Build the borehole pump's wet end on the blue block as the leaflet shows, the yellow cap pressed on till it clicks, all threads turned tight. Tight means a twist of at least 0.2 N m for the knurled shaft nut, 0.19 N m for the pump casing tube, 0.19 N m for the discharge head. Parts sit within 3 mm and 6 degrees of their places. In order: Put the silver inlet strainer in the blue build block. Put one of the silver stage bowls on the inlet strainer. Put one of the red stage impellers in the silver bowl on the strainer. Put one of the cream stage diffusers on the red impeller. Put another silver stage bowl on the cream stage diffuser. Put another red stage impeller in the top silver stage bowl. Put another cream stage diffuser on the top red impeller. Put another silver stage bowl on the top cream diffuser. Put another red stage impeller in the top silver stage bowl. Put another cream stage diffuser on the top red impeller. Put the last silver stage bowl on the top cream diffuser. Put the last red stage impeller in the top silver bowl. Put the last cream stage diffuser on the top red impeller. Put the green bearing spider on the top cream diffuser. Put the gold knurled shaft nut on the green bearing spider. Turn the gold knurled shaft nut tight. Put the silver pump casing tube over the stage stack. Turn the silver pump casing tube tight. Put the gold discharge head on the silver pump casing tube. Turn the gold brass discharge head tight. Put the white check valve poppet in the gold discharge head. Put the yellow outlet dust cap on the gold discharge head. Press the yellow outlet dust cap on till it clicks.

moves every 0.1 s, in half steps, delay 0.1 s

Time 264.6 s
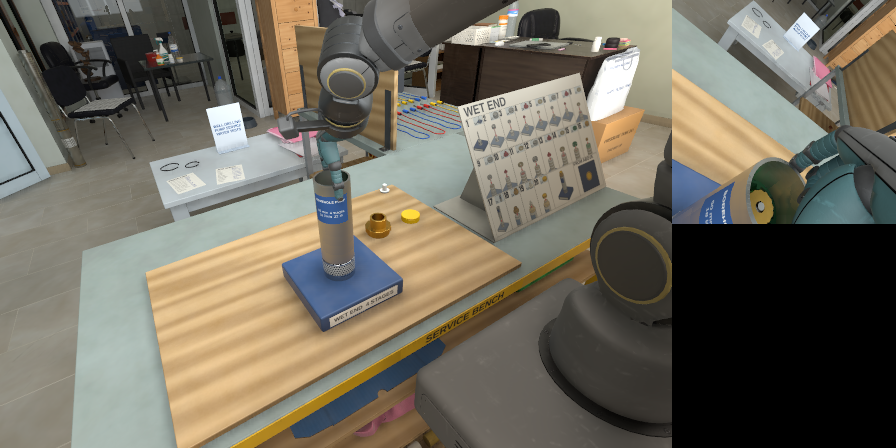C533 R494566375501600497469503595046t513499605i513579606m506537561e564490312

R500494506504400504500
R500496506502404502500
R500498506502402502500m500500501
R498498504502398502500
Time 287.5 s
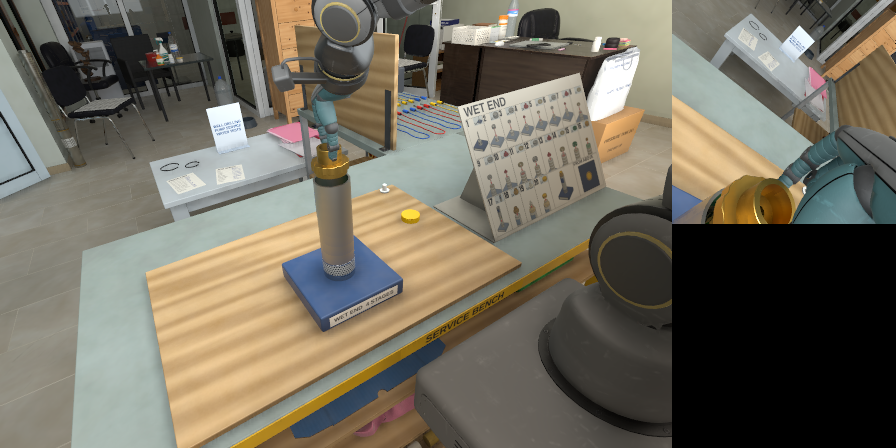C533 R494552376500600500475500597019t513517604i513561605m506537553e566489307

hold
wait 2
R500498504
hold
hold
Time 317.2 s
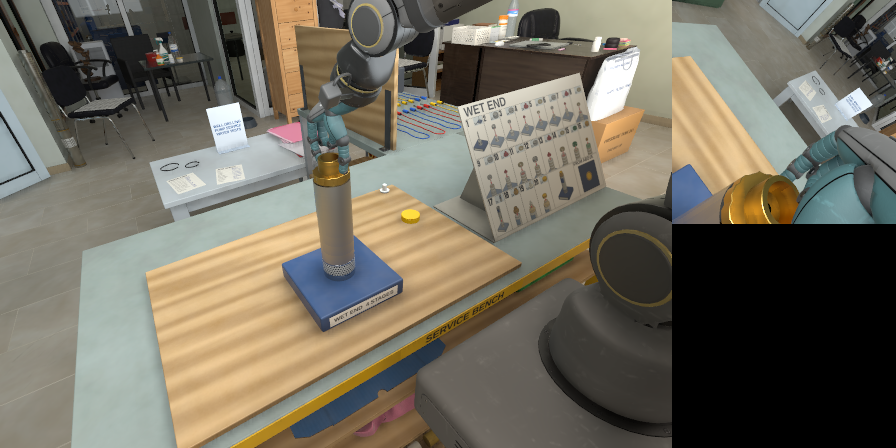C533 R494557375501600499431501572029t513510605i512569605m506537562e567489305

R498498504500374502500
R496496502500366504500
R496498502500358504500
R498498502500352504500
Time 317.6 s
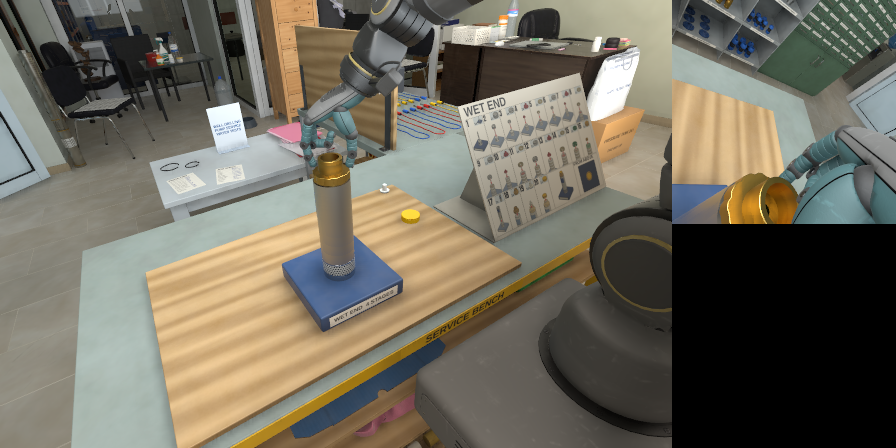C533 R494557375502600500401502512029t513510605i512569605m506537562e566489314

R500498504500350504500
R500500502498350502500
R502500502498350502500
R502500502498376500500
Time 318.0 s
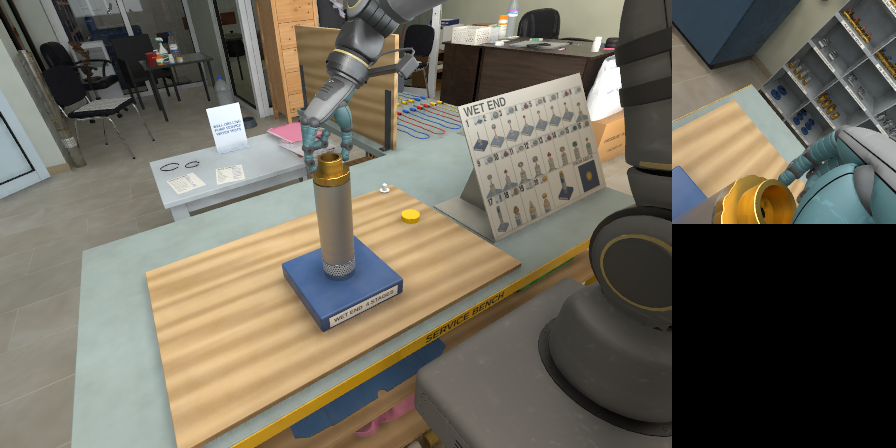C533 R494557376500600501424501435029t513510605i512569605m506537562e559494331

R502500502498420500500
hold
hold
hold
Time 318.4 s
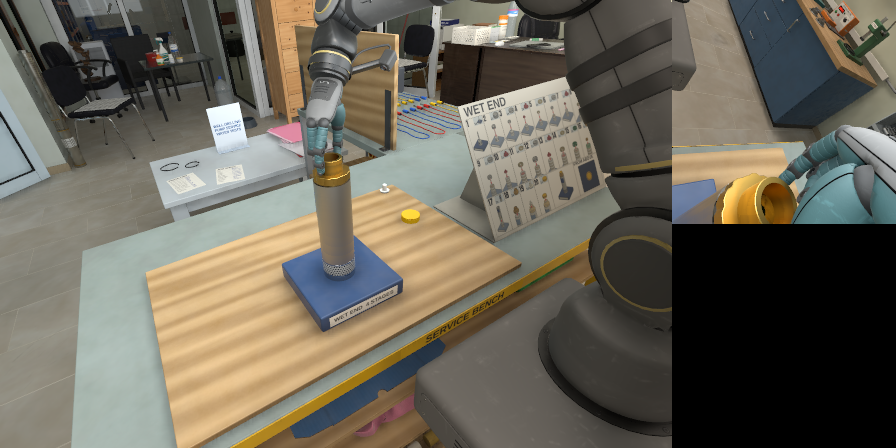C533 R494557376500600500460500408029t513510605i512569605m506537562e552501342

hold
R502498500500502500500t500502500i500497500
R502498500500504502500t500505500i500495500
R502498500500508502500i500495500
R502500502500512500500t500505500i500495500
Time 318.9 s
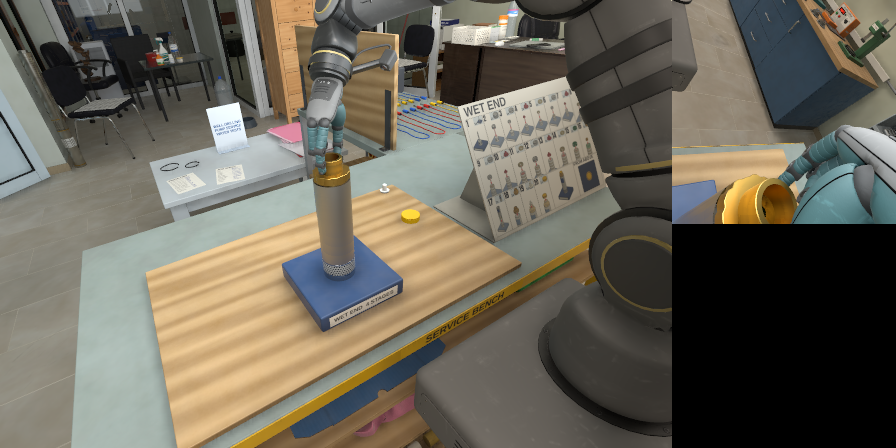C533 R494557376500600500460500409025t513513605i512565605m506537562e552501342

R502500502500524500500t500505500i500495500
R500500500500542500500t500499500i500495500
R500498500500576500500t501504499i501496499
R500500500500610500500t501511498i501489498m500500498
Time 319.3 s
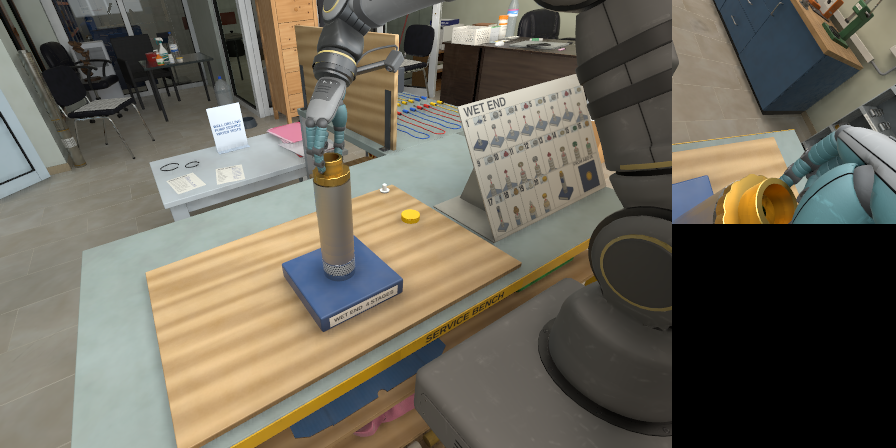C533 R494557376500600500446500416022t512514605i512562606m506537562e554500340

R502498502500632500500t502519496i502484496m500500497
R502498502500644500500t502520495i502483495
R502498500500648500500t503521495i502482495m500500497
R502498500500646500500m500500497
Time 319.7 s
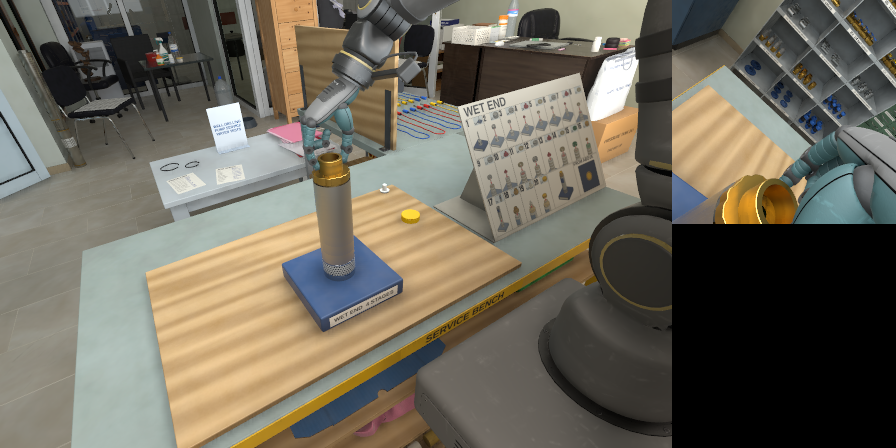C533 R494557376501600500404501472019t511516604i513560605m506537559e561492327

R502498500502638502500
R502498500502626502500t504520495m500500497
R502498500502618502500
R502498500502612502500
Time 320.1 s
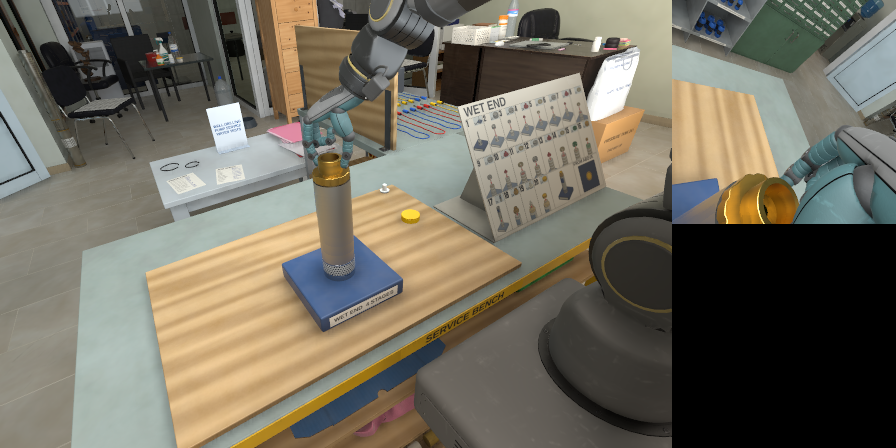C533 R494557376501600500411501546018t512518604i512561605m506537556e568489311

R500500500502610500500t504518496i503480495m500500498
R500500498502614500500
R500500500502620498500
R500500500502630498500
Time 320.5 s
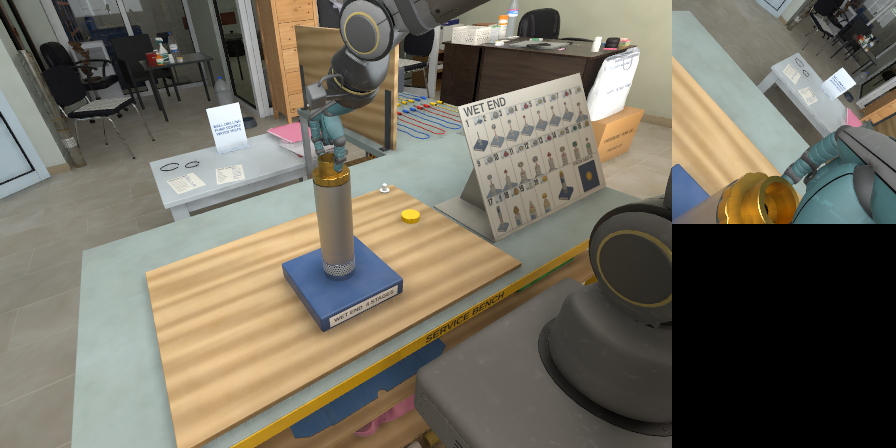C533 R494557375500600499455501589018t512519604i513562605m506537554e567489306

R498498502504638500500t503516496m500501499
R498496502504644500500e446528638
R498496504504648500500
R500498504502650498500
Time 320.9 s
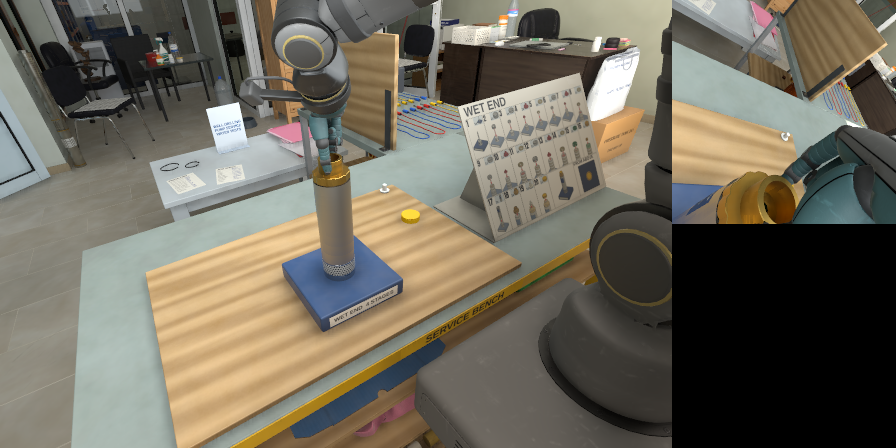C533 R494557375500600499528501596018t513519604i513563605m506538553e561490319

R500498502502650498500
R500500500502630496500
R500500500500586496500
R502498500500544496500
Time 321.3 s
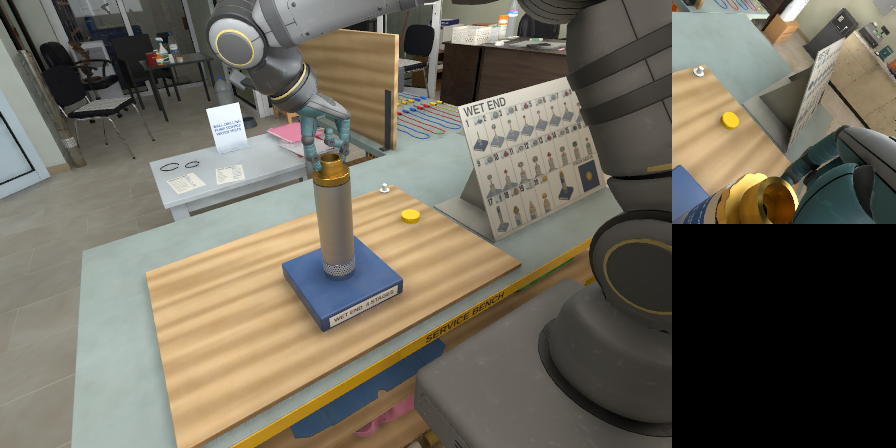C533 R494557376499600500587501549019t512518604i513562605m506538553e549500337

hold
hold
hold
R500498502500496500500t502514497i502483496
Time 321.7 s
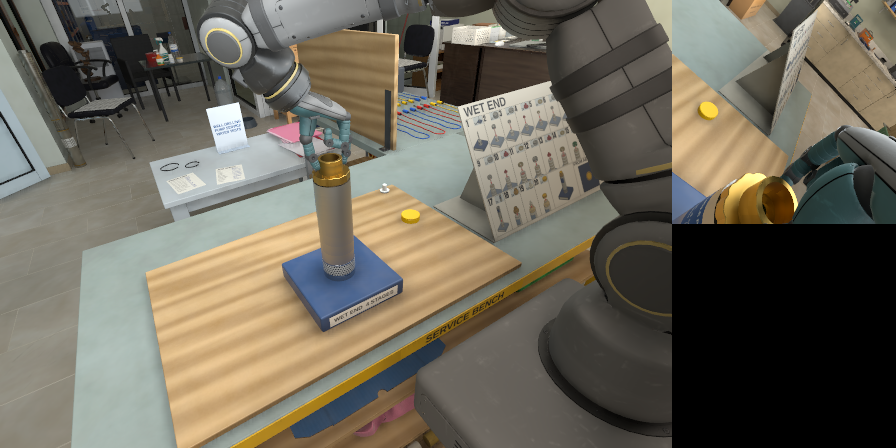C533 R494557376500600500593500538019t513518605i513562605m506538553e545503339

R500498500500490500500t501506499i501494499
R500498500500476500500t500499500i500501500
R500498502500458500500t500499500i500501500
R502498502498426500500t499498500i500501500e547466470
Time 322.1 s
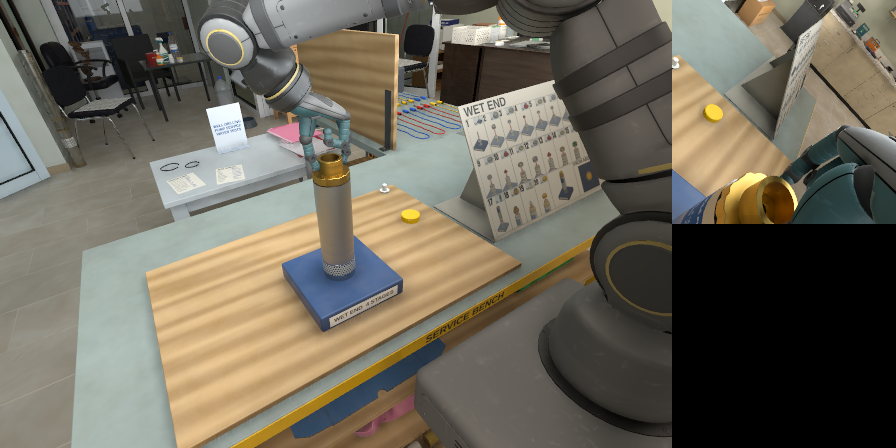C533 R494557376500600500589500545021t514517605i513564606m506538553e546502338

R502500502498396500500t499498500i500501500
R502500500500374500500t499494500i500504500m500500501
R502498500502364500500t499493500i500505500m500499504
R502500498500360500500t500495500i500503500m500500505
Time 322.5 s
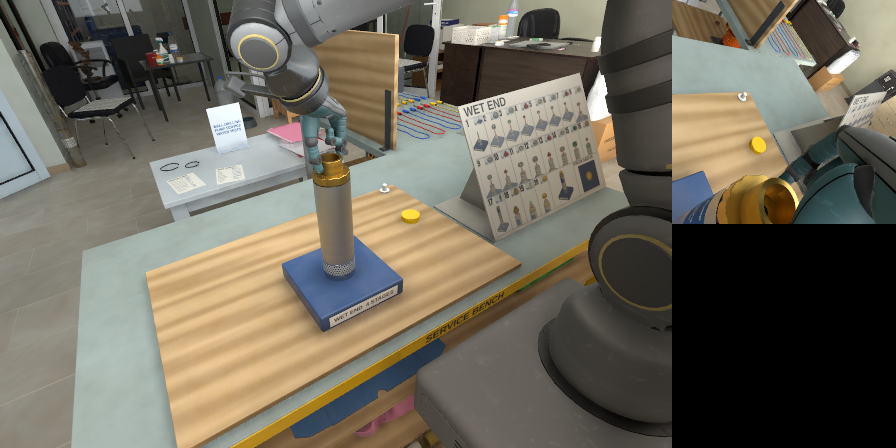C533 R494557376500600499552501585026t513513605i513566606m506538553e554495331

R502502498500360500500t500498500m500500505
R500502500500364500500m500500505
R500498504502370502500t500501500
R500494506504378504500m500499503
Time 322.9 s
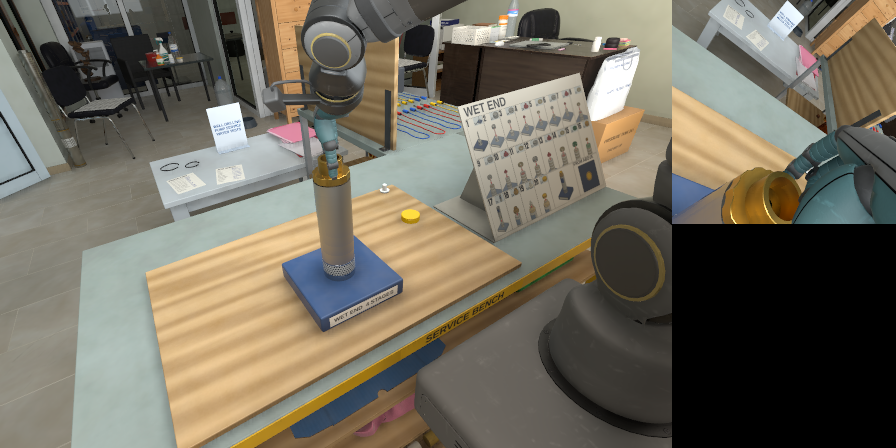C533 R494558375502600498478503597030t513510605i513569606m506537560e564490310

R500492508504384504500
R500492508504388504500
R498496506502386502500
R498498504500380502500m500500501
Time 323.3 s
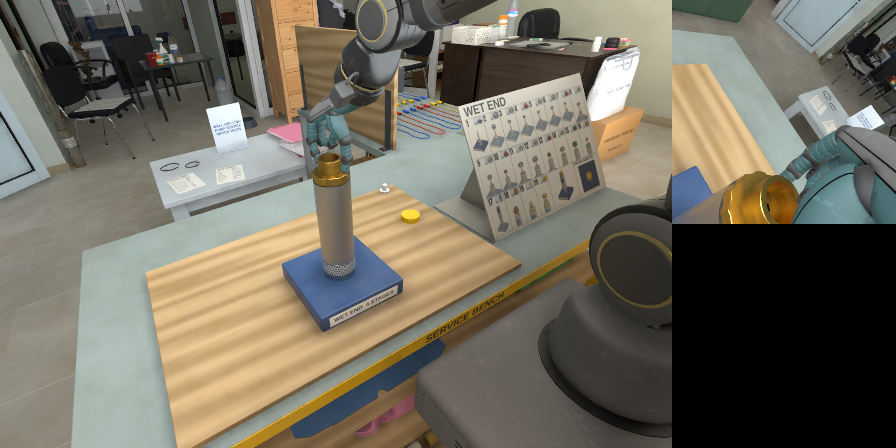C533 R494557375501600499424501565029t513510605i513568606m506536562e568489306

R498498502500372502500
R498498502500364504500
R498498502500360504500
R498498502500358504500
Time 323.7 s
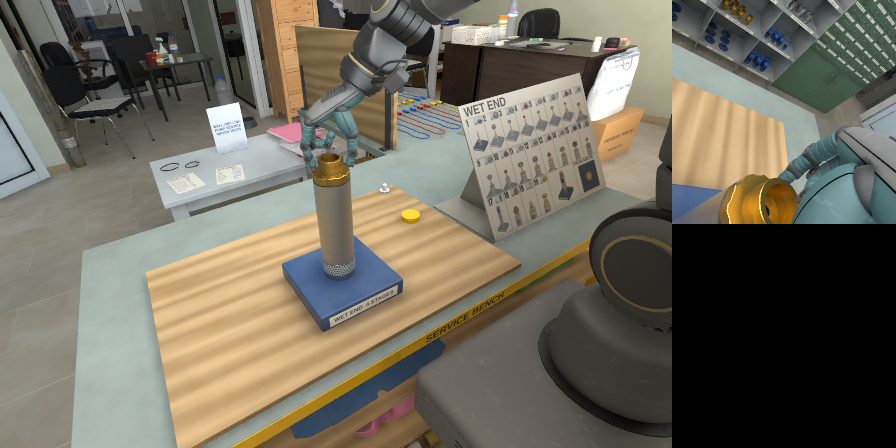C533 R494557375501600500400501500029t513510605i513568606m506536562e566490316

R500500502500358502500
R502500502500362502500
R502500504498394502500
R502500502498438500500
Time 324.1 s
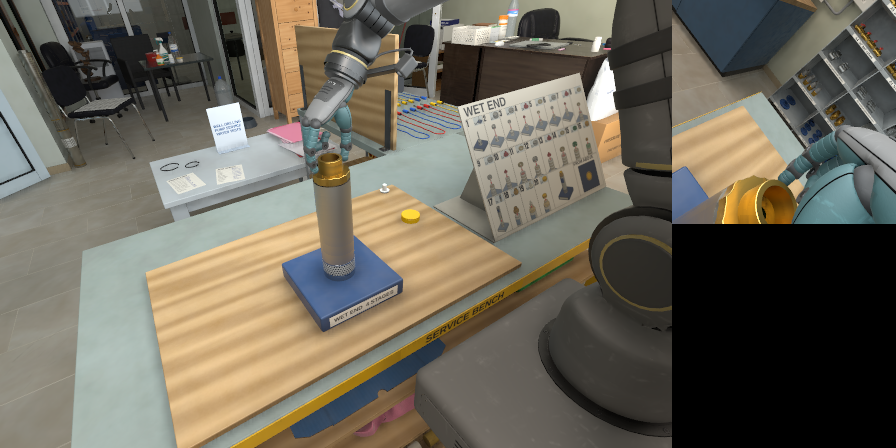C533 R494557375500600501429501430029t513510605i513568606m506536562e558495333

hold
hold
R502498500500498500500
hold
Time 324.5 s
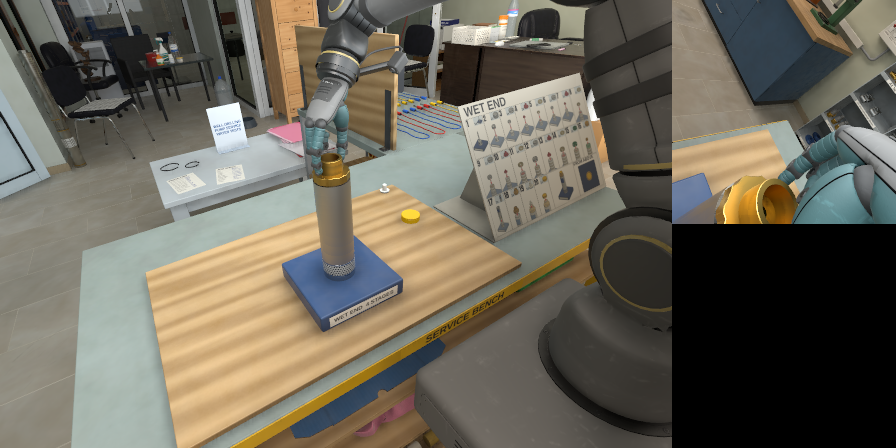C533 R494557376500600500443500418029t513510605i513568606m506536562e555499339

hold
R500500502500502500500t500504500i500496500
R500500502500504500500t500505500i500495500
R500500502500508500500
R500500500500512500500t500504500i500494500
R502498500500524500500t500505500i500494500
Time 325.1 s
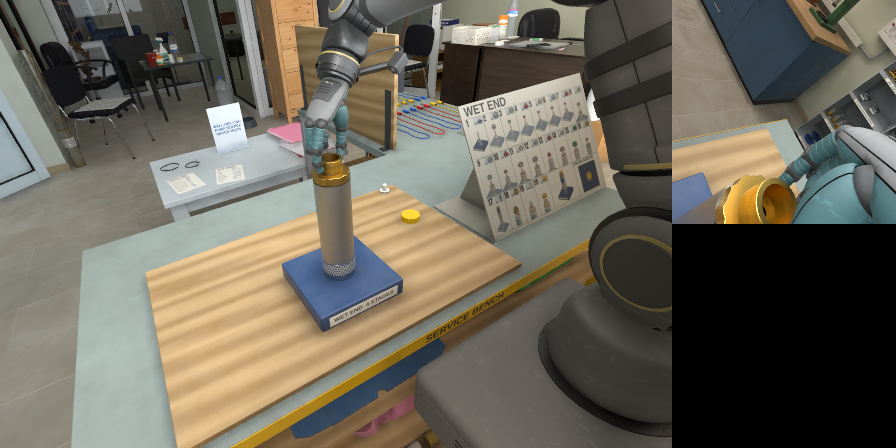C533 R494557376500600500441500419023t513514605i513564606m506536562e555498339

R502498500500542500500t500500499i500494500
R502500500500576500500t501504499i501495499
R502500502500610500500t502512498i501488497m500500498
R502500502500634500500t503520496i502482495m500500497
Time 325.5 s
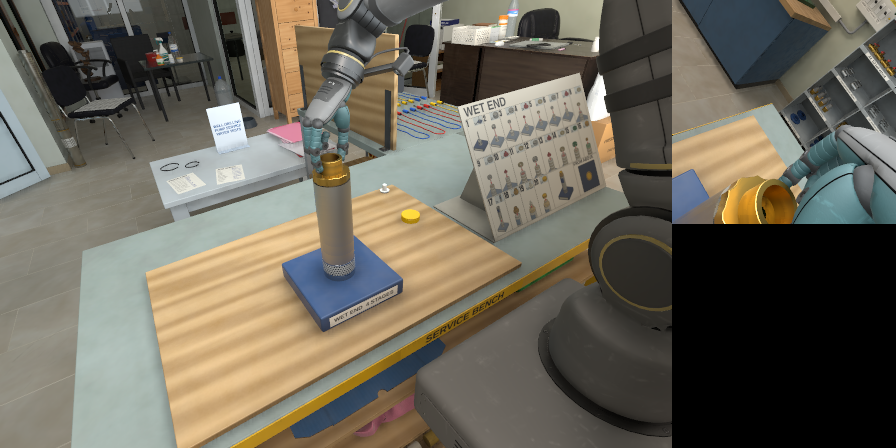C533 R494557375500600500426500433021t512514604i513561606m506536562e558496334

R502498502500644500500t503521495
R502498502500646500500t503521495i502481494m500500497
R502498500502644502500m500500497
R502498500502634502500i503480494
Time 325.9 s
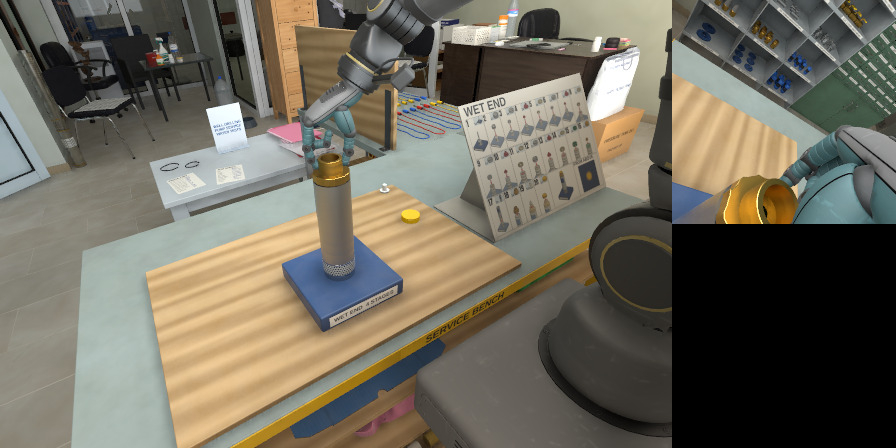C533 R494557376501600500400501502019t512517604i512560605m506537559e565490318

R502498500502622502500m500500497
R500498500502614502500
R500500500502612500500
R500500500502614500500t503518496m500500498
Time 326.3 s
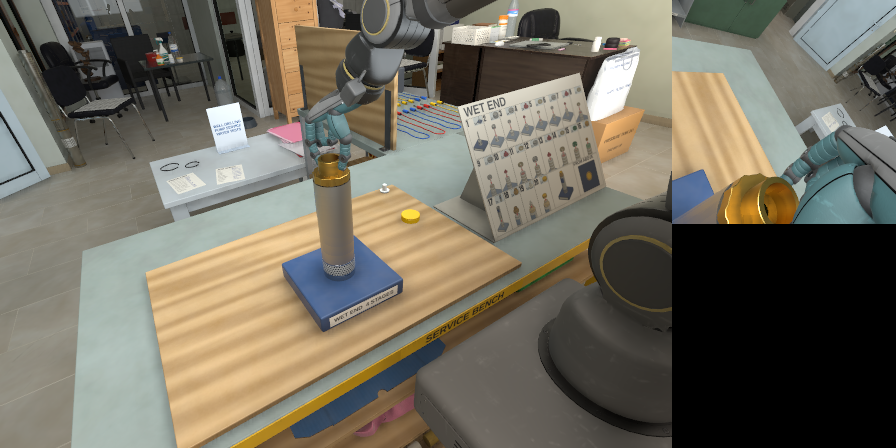C533 R494558376501600499426501567018t512518604i513562605m506537556e568489307

R500500500502622500500
R500498502502632500500
R500498502504642500500t503516496m500501498e459514620
R500496504504648500500
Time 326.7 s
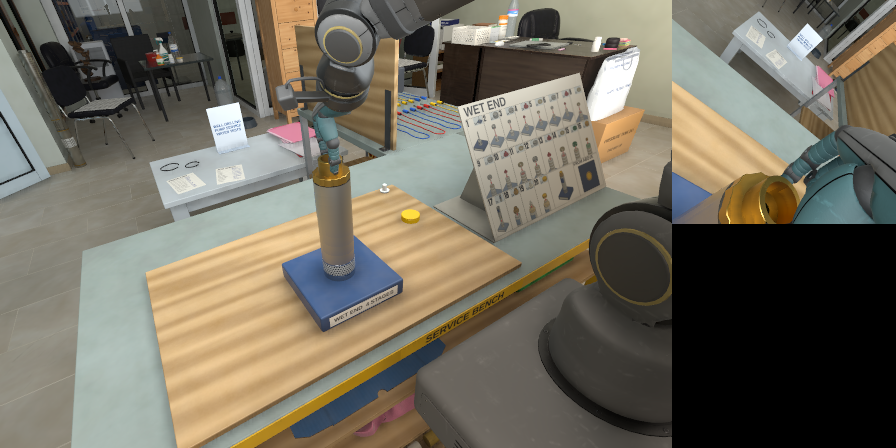C533 R494558375500600498482502598017t512519604i513563605m506537554e565490310

R500496504504650500500
R500498502504650498500
R502498500502622496500
R502500500502578494500
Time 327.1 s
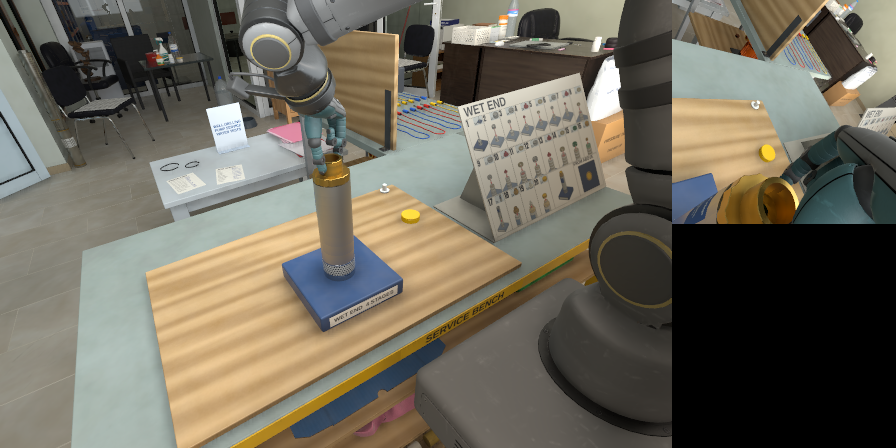C533 R494557376498600499559502580019t512518604i513562605m506538553e555495331

Rt504518495
R502498500
hold
hold
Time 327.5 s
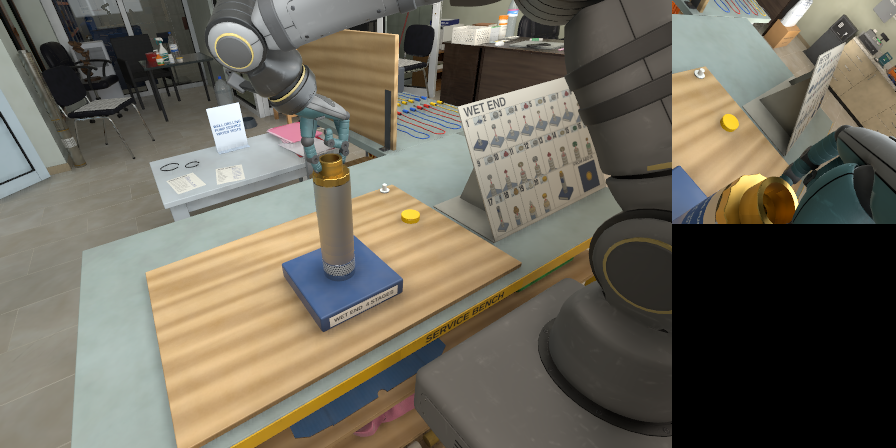C533 R494558376500600500583500556019t513518604i513561605m506538552e548500337

R500498500500496500500t501513497i501485496
R500498500500490500500t500504499i500495499
R500498500500476500500t500499500i500501500
R502498500500460500500t500499500i501501500
